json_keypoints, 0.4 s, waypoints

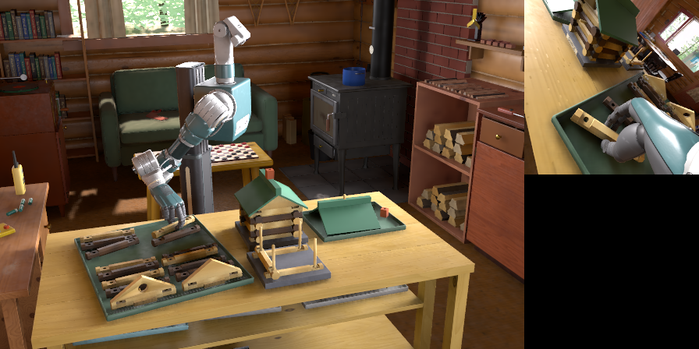R 57 -496 24, 1 1 -100, 93 -37 1, 19, tips 15 29 125, 24 63 126, 7 63 125, -10 40 66, -21 39 60. Base. Camera 910 -2020 810, -32 89 -34, 94 33 -2
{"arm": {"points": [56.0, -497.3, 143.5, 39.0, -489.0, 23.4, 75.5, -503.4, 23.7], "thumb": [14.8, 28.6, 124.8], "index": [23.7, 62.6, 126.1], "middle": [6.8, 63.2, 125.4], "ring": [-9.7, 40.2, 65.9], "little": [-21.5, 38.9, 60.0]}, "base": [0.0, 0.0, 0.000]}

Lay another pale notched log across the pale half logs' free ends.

{"arm": {"points": [56.1, -498.9, 148.9, 47.4, -493.0, 28.9, 68.1, -501.2, 29.0], "thumb": [16.8, 46.3, 119.0], "index": [22.7, 54.2, 122.7], "middle": [5.7, 57.1, 122.6], "ring": [-9.7, 40.2, 62.9], "little": [-20.5, 38.9, 57.0]}, "base": [0.0, -0.1, 0.000]}
